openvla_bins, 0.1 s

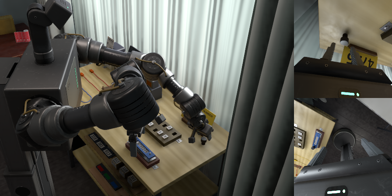R -32 153 1205, 0 81 59, -22 57 -79, 110. L 274 178 1635, 34 48 81, -74 -40 55, 48. Base. Camera 1164, 0 -81 -59

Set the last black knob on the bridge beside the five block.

128 128 128 128 128 128 255 128 130 131 128 128 128 111 128 128 128
